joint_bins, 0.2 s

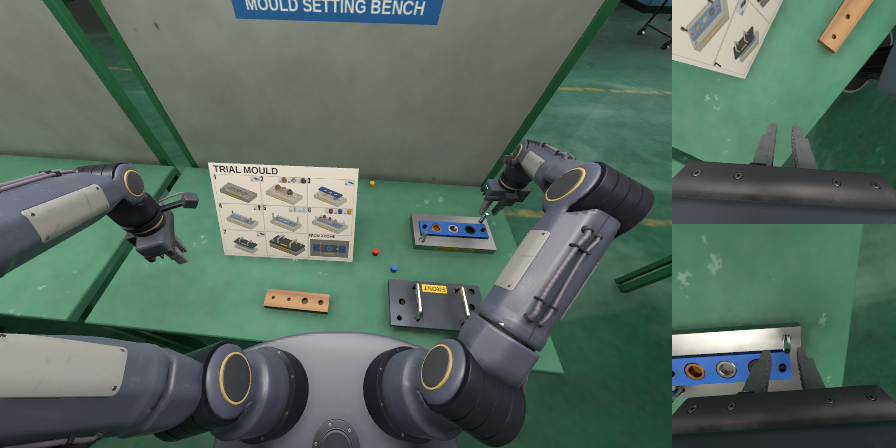R joints 27 49 -4 56 -16 66 -21, 550 -500 94, 0 0 -100, -6 -100 0, 32. L joints 12 -1 -7 115 -22 61 -77, 323 359 221, 0 0 -100, -92 -38 0, 18. Torso joints 577. Base. Head 0 54. Camera 45 -1 731, 58 0 -81, 0 -100 0

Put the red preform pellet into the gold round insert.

118 114 130 156 122 118 122 73 128 128 128 128 128 128 128 43 128 128 128 128 128 128
